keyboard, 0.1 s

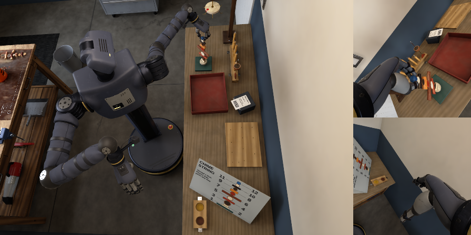R -304 1061 173, 0 100 0, 43 0 -90, 96, tips 15 -12 123, 21 106 124, 4 106 125, -13 107 122, -28 104 102. L 22 1329 1130, 0 100 0, -91 0 41, 14, tips 16 -32 124, 23 -61 125, 5 -61 125, -10 -42 56, -22 -42 51. Camera 2424, -11 92 38, 99 12 0

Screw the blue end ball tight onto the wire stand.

L> e7 x14
